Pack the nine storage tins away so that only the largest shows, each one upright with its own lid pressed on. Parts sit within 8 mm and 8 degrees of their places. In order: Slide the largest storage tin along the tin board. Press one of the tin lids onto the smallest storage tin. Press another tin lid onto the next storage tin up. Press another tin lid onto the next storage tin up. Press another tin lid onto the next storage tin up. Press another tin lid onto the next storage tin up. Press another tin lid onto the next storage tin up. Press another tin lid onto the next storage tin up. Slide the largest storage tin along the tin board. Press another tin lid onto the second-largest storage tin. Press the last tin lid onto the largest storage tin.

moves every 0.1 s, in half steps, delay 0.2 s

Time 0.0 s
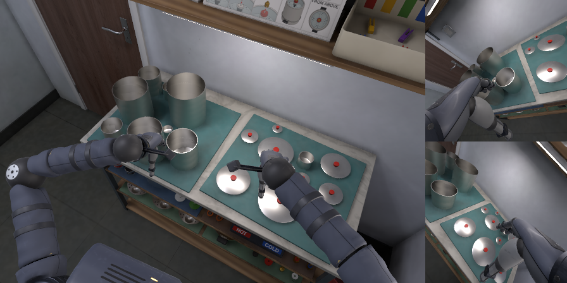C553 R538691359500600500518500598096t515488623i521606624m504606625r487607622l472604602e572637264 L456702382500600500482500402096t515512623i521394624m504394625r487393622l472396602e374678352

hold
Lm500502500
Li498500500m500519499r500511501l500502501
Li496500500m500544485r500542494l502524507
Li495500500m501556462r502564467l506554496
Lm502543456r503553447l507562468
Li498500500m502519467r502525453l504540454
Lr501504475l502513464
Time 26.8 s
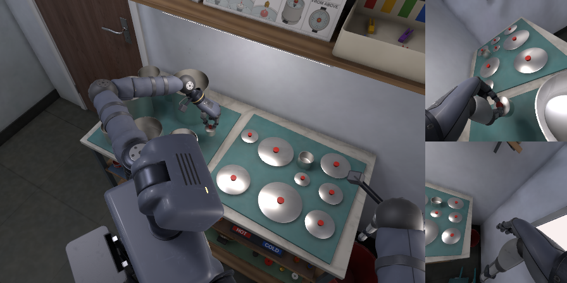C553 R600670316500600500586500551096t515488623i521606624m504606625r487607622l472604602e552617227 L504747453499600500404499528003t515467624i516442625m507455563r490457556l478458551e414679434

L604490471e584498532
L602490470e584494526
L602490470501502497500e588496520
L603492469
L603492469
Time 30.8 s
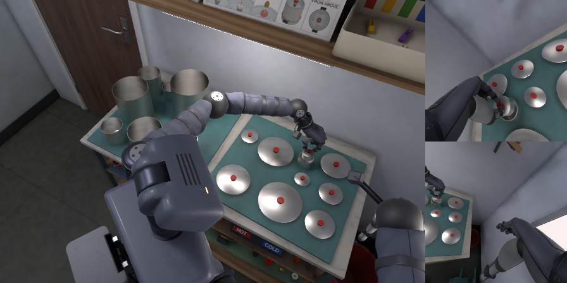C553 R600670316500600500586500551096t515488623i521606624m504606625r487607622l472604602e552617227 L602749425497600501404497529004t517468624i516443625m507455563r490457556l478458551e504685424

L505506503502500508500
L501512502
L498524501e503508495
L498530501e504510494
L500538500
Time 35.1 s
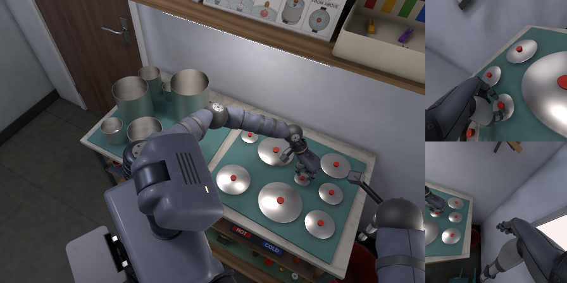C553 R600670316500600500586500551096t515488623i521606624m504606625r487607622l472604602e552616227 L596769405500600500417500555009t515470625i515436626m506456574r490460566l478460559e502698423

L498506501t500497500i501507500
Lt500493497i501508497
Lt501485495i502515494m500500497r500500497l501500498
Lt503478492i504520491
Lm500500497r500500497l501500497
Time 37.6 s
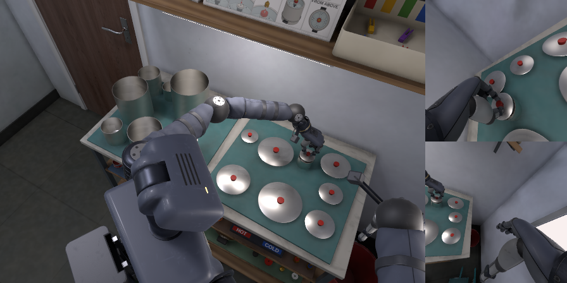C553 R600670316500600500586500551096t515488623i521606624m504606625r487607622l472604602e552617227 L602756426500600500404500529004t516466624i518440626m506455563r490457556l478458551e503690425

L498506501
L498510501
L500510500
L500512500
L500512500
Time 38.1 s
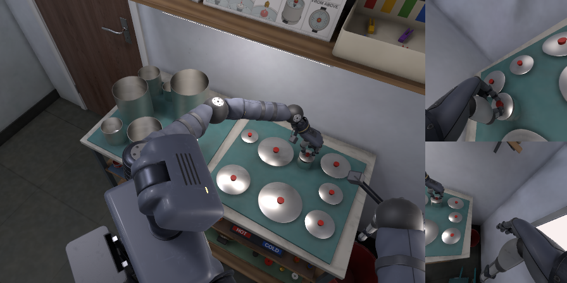C553 R600670316500600500586500551096t515488623i521606624m504606625r487607622l472604602e552617227 L602758426501600499404502529004t516466624i518440626m506455563r490457556l478458551e503691425

L499512498
L499510498
L499516498
L500520500t505480493
L500524500
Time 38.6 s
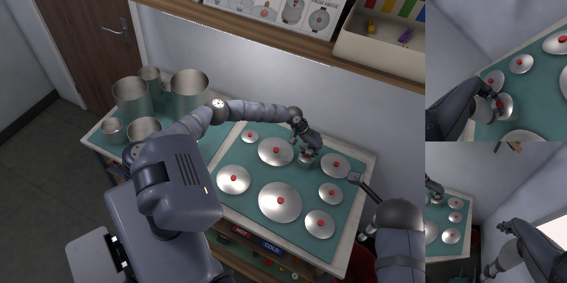C553 R600670315500600500586500551096t515488623i521606624m504606625r487607622l472604602e552617227 L602759426502600499404502529004t516466624i518440626m506455563r490457556l478458551e503693424

L498530501
L498534501
L498538501t501480493
L498542501
R508504506 L498548501
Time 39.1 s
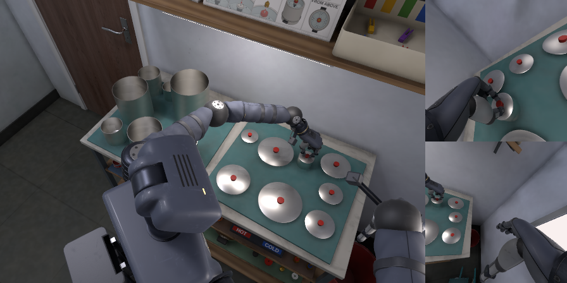C553 R599670315500600500586500551096t515488623i521606624m504606625r487607622l472604602e552617227 L602760426502600499404503529004t517467624i518440626m506455563r490457556l478458551e504694423

L498552501
L506506504500500500500
hold
hold
L498508501500500500500
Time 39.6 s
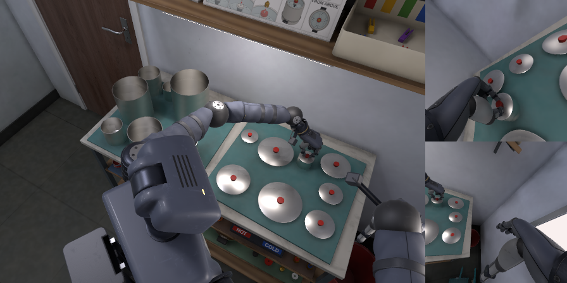C553 R600671316500600500586500551096t515488623i521606624m504606625r487607622l472604602e552617227 L603759426502600499404502528004t516467624i518441626m506455563r490457556l478458551e504693423

hold
hold
L501498502
L501488502
L501474502
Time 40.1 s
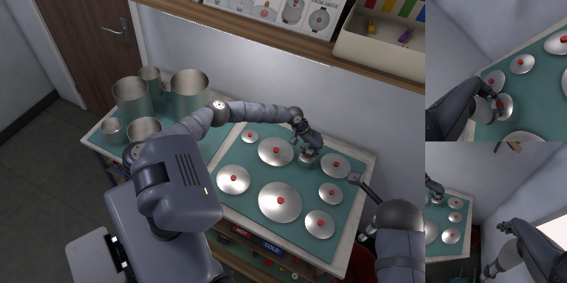C553 R600670315500600500586500551096t515488623i521606624m504606625r487607622l472604602e552617227 L603759426502600499404502528004t516467624i518441626m506455563r490457556l478458551e504694423

L500464500
L499474498
L499490498
hold
hold
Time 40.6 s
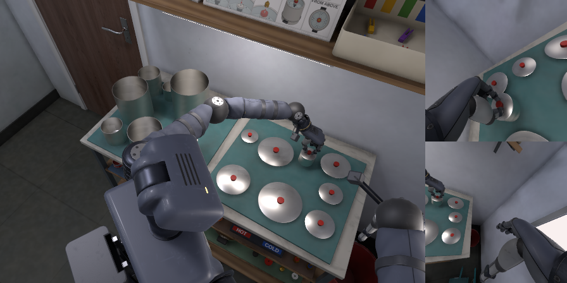C553 R600670316500600500586500551096t515488623i521606624m504606625r487607622l472604602e552617227 L603754426502600499404502528004t515467624i518441626m506455563r490457556l478458551e503691425

hold
hold
L490474509500498500500
L480448523500496500500e474464525
L459438542500494500500e451456539
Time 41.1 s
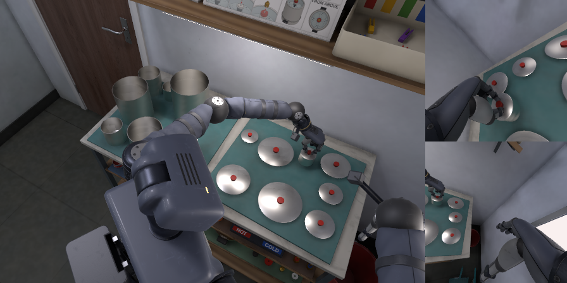C553 R601670316500600500586500551096t515488623i521606624m504606625r487607622l472604602e552617227 L602752427502600499404502528004t515467624i518441626m506455563r490457556l478458551e502690426

L437444554500492500500e433462547
L423450562500488500500e421468548
L420454564498486501500e419472543
L420460564498486501500e417478535
L421462563500486500500e419480530
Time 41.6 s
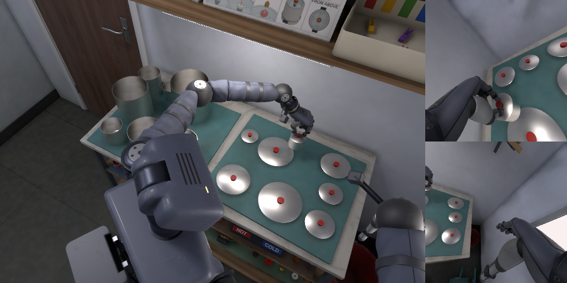C553 R600670316500600500586500551096t515488623i521606624m504606625r487607622l472604602e552617227 L586738441502600499402503519004t515467624i518441626m506455563r490457556l478458551e484680437

L421462563500484500500e423478522
L420462564500482500500e419478517
L417462562501482502500
L417462562499482503500
L420462564498480501500
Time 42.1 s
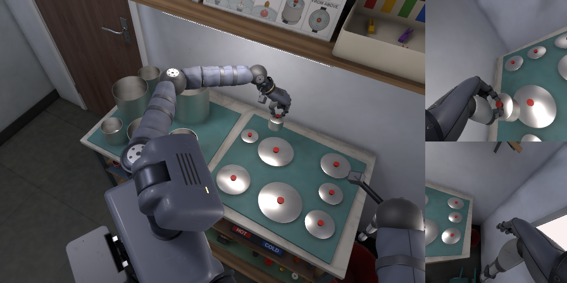C553 R600670316500600500586500551096t515488623i521606624m504606625r487607622l472604602e552617227 L564728458503600500400503503004t515467624i518441626m506455563r490457556l478458551e462674443

L420462564500478500500
L420462564500478500500
L419462562501478502500e442486495
L420462564501478502500
L420464564500478500500
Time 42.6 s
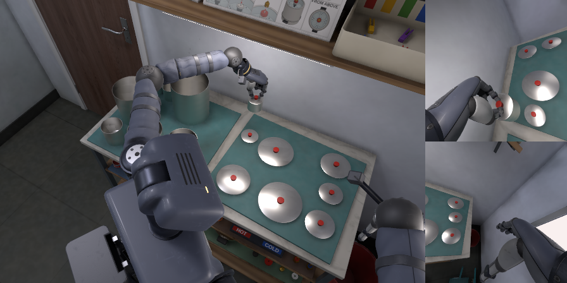C553 R600670316500600500586500551096t515488623i521606624m504606625r487607622l472604602e552617227 L542718476503600500401503483004t515467624i518441626m506455563r490457556l478458551e443672443

L420466564500478500500t504480493
L420464564500476500500
L420464564500476500500
L418466564501476502500
L418468564501476502500
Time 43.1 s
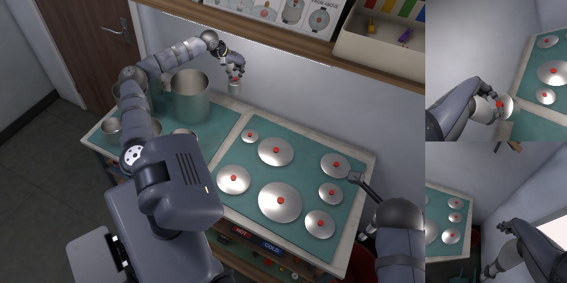C553 R600670316500600500586500551096t515488623i521606624m504606625r487607622l472604602e552617227 L520708493503600500407503462004t516467624i518441626m506455563r490457556l478458551e431672441

L417470562500476500500
L415474563500476500500
L416478565501478502500
L414482565501478502500
L413486563500478500500e494492496
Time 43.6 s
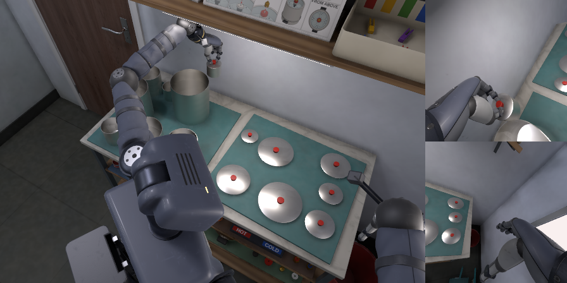C553 R600670316500600500586500551096t515488623i521606624m504606625r487607622l472604602e552617227 L497701510503600500418502443004t516467624i518441626m506455563r490457556l478458551e426672439

L413492563500478500500e499490498
L413496563503480501500e506490500
L412510560501482502500
L413524555501484502500
L417546541501486502500
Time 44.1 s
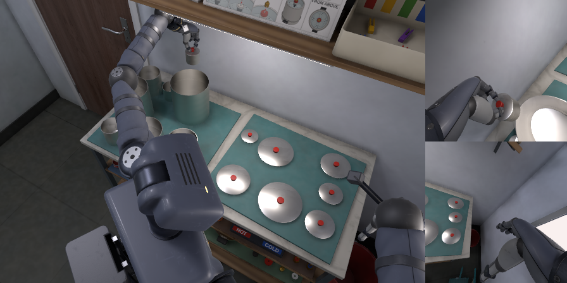C553 R600670316500600500586500551096t515488623i521606624m504606625r487607622l472604602e552617227 L475699526502600501429502429004t516467624i518441626m506455563r490457556l478458551e426670439

L424566526502490499500
L435584508502492499500
L449594491500494500500
L458598480500496500500
L465594476
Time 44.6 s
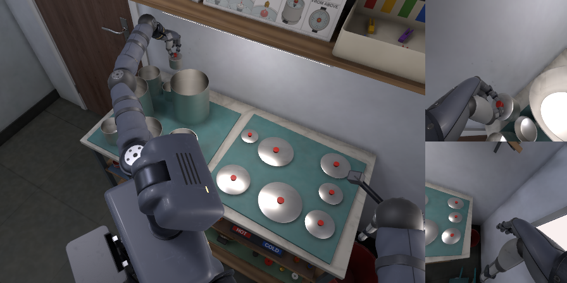C553 R600670316500600500586500551096t515488623i521606624m504606625r487607622l472604602e552617227 L454719533502600501437502422004t516467624i518441626m506455563r490457556l478458551e421675438

L473582475
L479564479
L488534487
L496510495
hold
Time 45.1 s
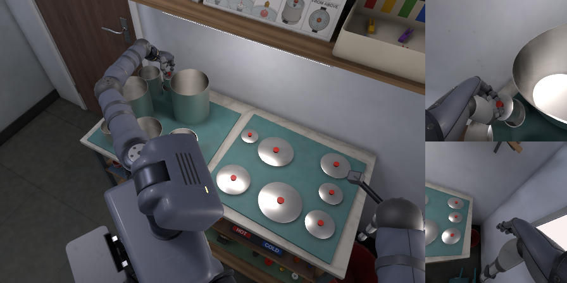C553 R600670316500600500586500551096t515488623i521606624m504606625r487607622l472604602e552617227 L447738527502600501438502422004t516467624i518441626m506455563r490457556l478458551e412678433

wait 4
L500496500
hold
hold
hold
L500506500501500502500
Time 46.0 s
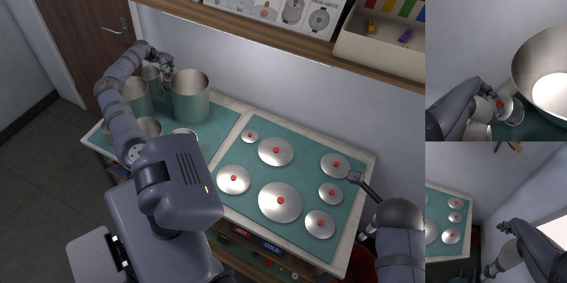C553 R600670316500600500586500551096t515488623i521606624m504606625r487607622l472604602e552617227 L447738527502600501438502422004t516467624i518441626m506455563r490457556l478458551e412678433

L498512501
L498522501
L498532501
L502544499
L502550499
L500552500
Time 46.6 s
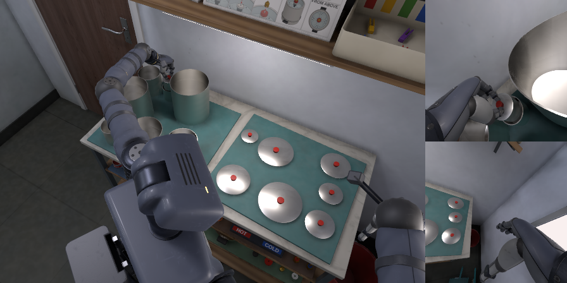C553 R600670316500600500586500551096t515488623i521606624m504606625r487607622l472604602e552617227 L447744528501600501438502422004t516467624i518441626m506455563r490457556l478458551e414679434

L499548498
L499538498
L499528498
L500518500
L500510500t502485495i501515494
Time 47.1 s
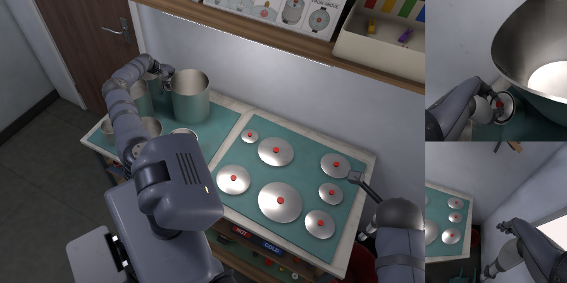C553 R600670316500600500586500551096t515488623i521606624m504606625r487607622l472604602e552617227 L447756528501600501438502422004t516467624i518441626m506455563r490457556l478458551e419681436

L500504500t501495499i500505499
Lt500501500i500499500
Lt500502500i500498500
Lt500503500i500497500
Lt500503500i500497500
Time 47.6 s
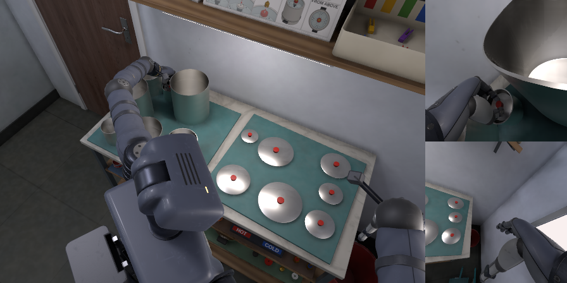C553 R600670316500600500586500551096t515488623i521606624m504606625r487607622l472604602e552617227 L447758528501600501438502422006t516469625i517439626m506455563r490457556l478458551e419682437

Lt500503500
Lt500503500
hold
L500502500
hold
L499502498
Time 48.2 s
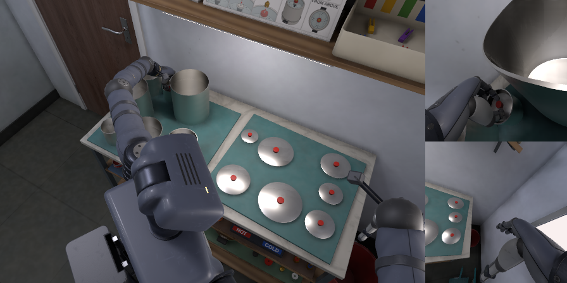C553 R600670316500600500586500551096t515488623i521606624m504606625r487607622l472604602e552617227 L447758528501600501438502422012t515472624i517436626m506455563r490457556l478458551e419682437

Lt501500500
hold
Li500500499
L500498500
L500488500t501500500
L500472500m500500501r500500501l500500501
L500454500t499499500i499499500m500501505r500500503
L509436503t499503500i499496500m500500506r500501503l501502505
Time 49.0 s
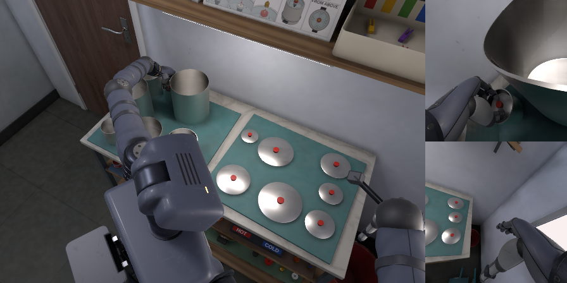C553 R600670316500600500586500551096t515488623i521606624m504606625r487607622l472604602e552617227 L447757528501600501438502422012t516472624i517436625m506455563r490457556l478458551e418681436

L527418512500502500500i499496500m500500506r500502507l500501503
L544408520498506501500i499497500m500499504
L557408520498508501500m500500502r500500504l501502503
Re500500500 L566414515500508500500m500500502r500500502l501502503e543480518
L572420508500510500500m500500502r500500502
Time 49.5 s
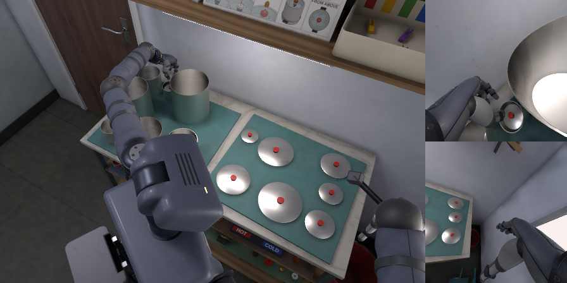C553 R600670316500600500586500551096t515488623i521606624m504606625r487607622l472604602e552617227 L454737530501600501436501423017t515475624i516432625m506455570r490460563l478460555e420678437

L582428499500512500500m500500502l500500502
L591444488500514500500m500500502
L598460477500518500500r500500501
L598474466500518500500
L597490456501518502500m500501501
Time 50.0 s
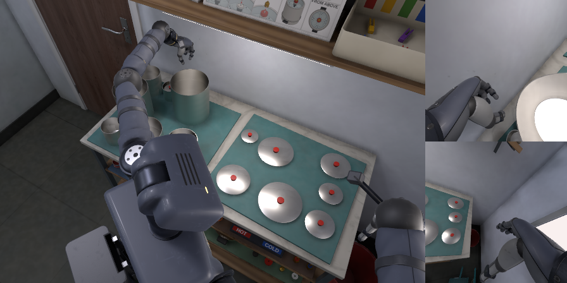C553 R600670316500600500586500551096t515488623i521606624m504606625r487607622l472604602e552617227 L475718530501600501428501431017t515475624i516431625m506456573r490459566l478462559e431673441

L595502449500520500500
L591514444500520500500e509496501
L586526439500520500500e507496502
L578536435499520498500
L570546431497520499500
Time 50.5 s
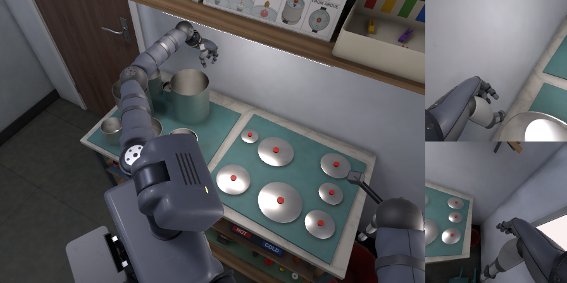C553 R600670316500600500586500551096t515488623i521606624m504606625r487607622l472604602e552617227 L501718518500600501416501445016t515475624i516431625m506457574r490460566l478462559e434672441

L562552430498520501500
L557558427500520500500
L552562427500520500500
L550562427500520500500
L550562427500518500500
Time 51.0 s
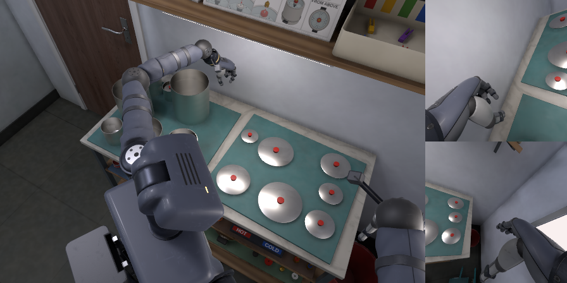C553 R600670316500600500586500551096t515488623i521606624m504606625r487607622l472604602e552617227 L519732499500600500408500462016t515475624i516431625m506457574r490460566l478462559e435675442

L548564426499518498500e518508505
L548566426497516499500e525508505
L548566428500514500500e531508505
L548566428500514500500
L549564430500512500500
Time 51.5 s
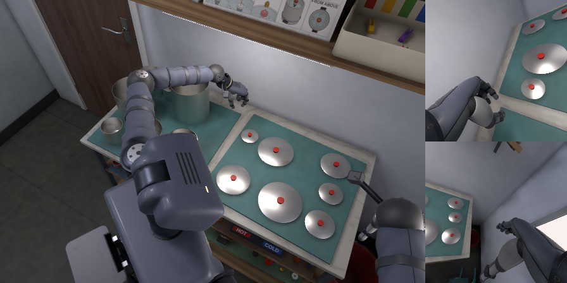C553 R600670316500600500586500551096t515488623i521606624m504606625r487607622l472604602e552617227 L532749479500600500403500478016t515475624i516431625m506457574r490460566l478462559e441678443

L543560436500510500500
L535548447500508500500
L522532464
L510514484
hold
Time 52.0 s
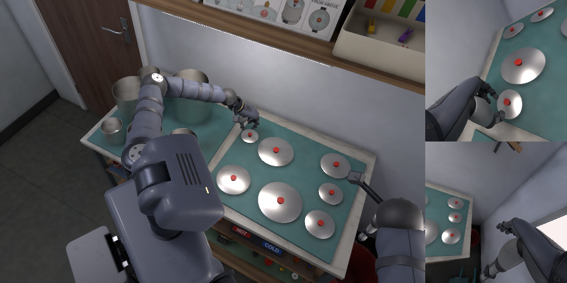C553 R600670316500600500586500551096t515488623i521606624m504606625r487607622l472604602e552617227 L544765462499600500401499487016t515475624i516431625m506457574r490460566l478462559e451682443

hold
hold
hold
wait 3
L501510504
L501520504t500496500i500503500
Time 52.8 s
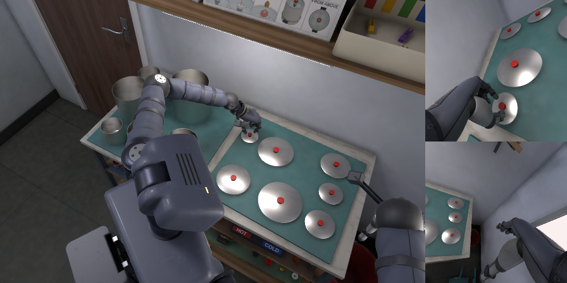C553 R600670316500600500586500551096t515488623i521606624m504606625r487607622l472604602e552617227 L544766461500600500401500487016t515475624i516431625m506457574r490460566l478462559e451682443

L501522502
L501518502t500496500i500504500
L501512502t500496500i500504500
L500508500t500496500
Li500504500
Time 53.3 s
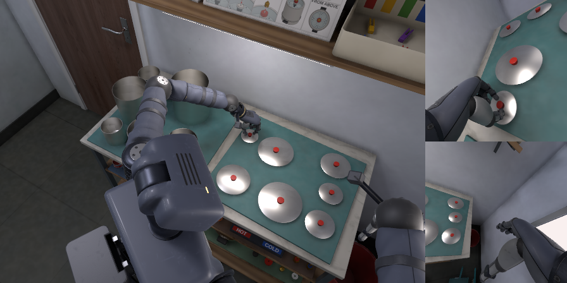C553 R600670316500600500586500551096t515488623i521606624m504606625r487607622l472604602e552617227 L545770462500600500401500487011t516471624i516435625m506457574r490460566l478462559e453685443

Lt500496500i500504500
Lt500501500i500502500
Lt500493498i500506498r500500499
Lt501486495i502513495m500500497r500500497l501499498
Lt502479493i503518493
Lt502481493m500500497r500500497l501499497e489514497
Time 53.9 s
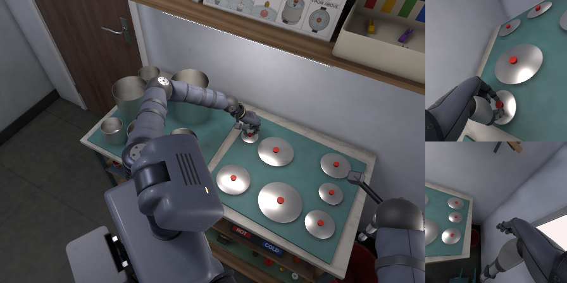C553 R600670316500600500586500551096t515488623i521606624m504606625r487607622l472604602e552617227 L545771462500600500401500487006t515469624i515438625m506457574r490459566l478462559e453685443

Lm500500497r500500497e489524497
Lm500500497l501500498e489524497
Lm500500497r500500497l500500498
Lt501488496i502512496m500500497l500500498e493512498
Lt500493498i501507498m500500497r500500497l500500498
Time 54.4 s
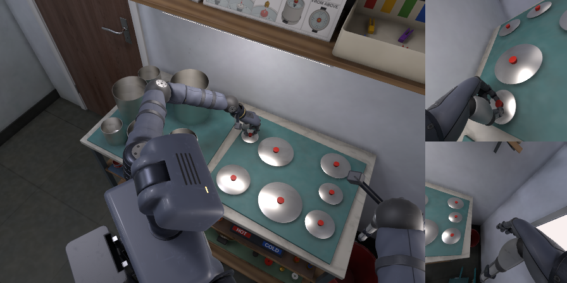C553 R600670316500600500586500551096t515488623i521606624m504606625r487607622l472604602e552617227 L545771462500600500401500487004t516467624i516439625m506456569r490459561l479460555e451689443

Lm500500497r500499497l500499498
Lm500500497l500499498
Lr500499498
hold
L500492500t501492498m500499499r500499499l500499499
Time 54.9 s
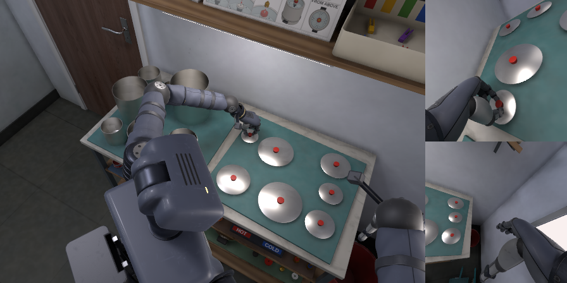C553 R600670316500600500586500551096t515488623i521606624m504606625r487607622l472604602e552617227 L545771462500600500401500487005t515468624i516438625m507456564r490459557l478459552e450690443

L497482503
L487462519500498500500
L476446537500494500500r499499499
L465436555500490500500
L459430568500486500500
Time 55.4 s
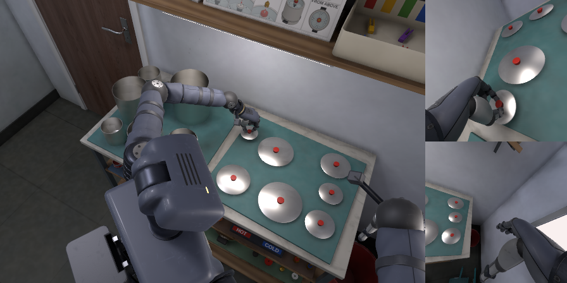C553 R601670316500600500586500551096t515488623i521606624m504606625r487607622l472604602e552617227 L542763466500600500401500485006t515468624i516439625m507455563r490458556l478458551e447688443

L456430573500482500500
L456430573500480500500
L456432573500478500500e479478498
L457432575500476500500e483476499
L455432575500474500500e487476500
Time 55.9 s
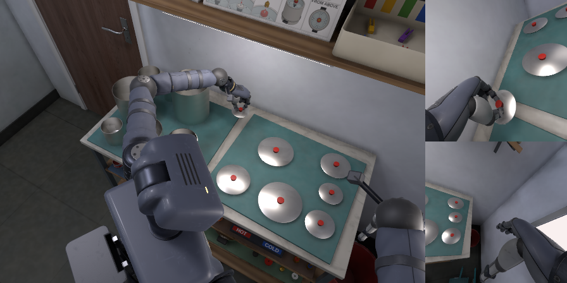C553 R600670316500600500586500551096t515488623i521606624m504606625r487607622l472604602e552616227 L530745485500600500405500469006t515468624i516439625m507455563r490457556l478458551e438682442

L454432573500474500500
L454432572500472500500
L454434572500470500500
L449434571501470502500
L444438568501470502500
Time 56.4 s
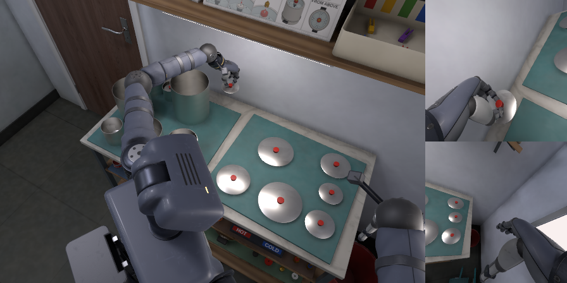C553 R600670316500600500586500551096t515488623i521606624m504606625r487607622l472604602e552617227 L518726505501600500416500445006t515468624i516439625m507455563r490457556l478458551e436677442

L435446565500468500500t501491498i501508498
L423456562500468500500t501492498i501507498
L414468559501470502500
L409482556503472501500
L407494557502474499500
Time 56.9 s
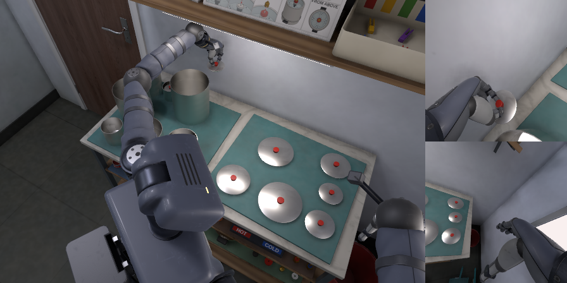C553 R600670316500600500586500551096t515488623i521606624m504606625r487607622l472604602e552617227 L501714521501600499433500425006t515467624i516438625m507455563r490457556l478458551e436675442

L407504557500478500500
L407520551501482502500
L408534540501486502500t501490497i501510497
L411552522t502488496i502512496
L418568507t501492498i501508498
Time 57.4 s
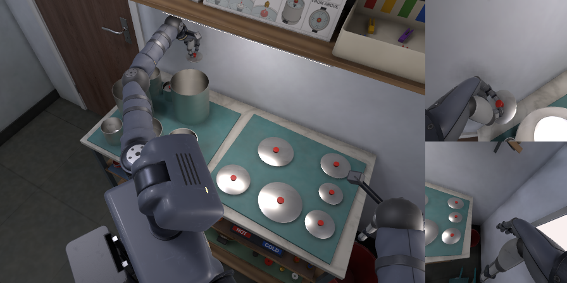C553 R600670316500600500586500551096t515488623i521606624m504606625r487607622l472604602e552617227 L474716536500600499451500413005t515467624i516438625m507455563r490457556l478458551e434675442

L428580492502506499500t501493498
L437586480502512499500
L443590472500514500500t501492498i501509497
L448586468500516500500t501490497i502511496
L455574470500516500500t501492498i502509497
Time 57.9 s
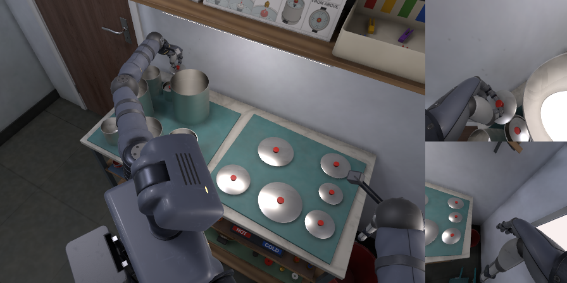C553 R600670316500600500586500551096t515488623i521606624m504606625r487607622l472604602e552617227 L455738534500600500446500416005t516467624i515438625m507455563r490457556l478458551e422681438

L462556474500514500500t501489497i502510497
L479530486t501492498i501507498
hold
hold
hold
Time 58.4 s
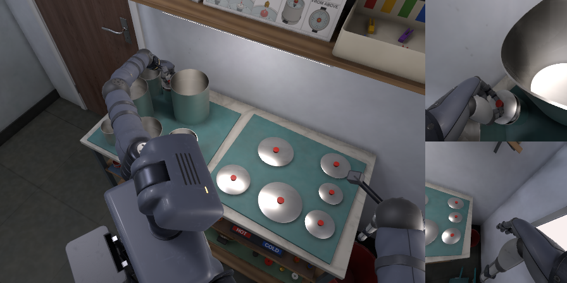C553 R600670316500600500586500551096t515488623i521606624m504606625r487607622l472604602e552617227 L446751529500600500438500421005t516467624i516439625m507455563r490457556l478458551e418682436

hold
hold
L499500498
hold
L499500498
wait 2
